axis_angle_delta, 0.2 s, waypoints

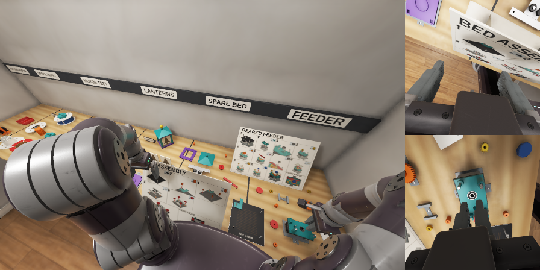R 297 -362 918, 0 -1 -100, -100 2 0, 13. L 235 349 1072, 1 1 -100, 21 -98 -1, 94. Base. Camera 19 25 1584, 69 22 -69, 30 -95 0

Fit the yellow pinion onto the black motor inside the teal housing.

right position: -0.9 -1.1 1.3; rotation: 0.00 0.00 -1.00 6.5
left position: 0.0 0.0 0.0
base: 0.0 0.0 0.0
